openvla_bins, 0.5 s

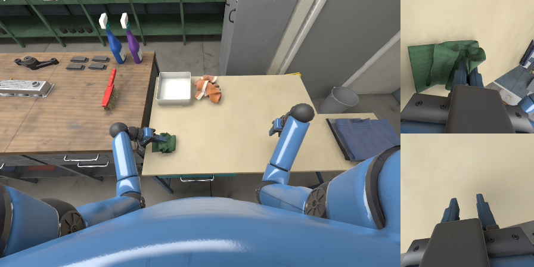R 378 -1 793, 2 32 95, 99 12 -6, 35. L -194 36 836, 70 21 68, 69 -43 -58, 10. Base. Camera 1596, 0 -48 -88

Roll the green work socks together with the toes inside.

128 128 128 128 128 128 95 131 127 126 128 129 128 76 128 128 128
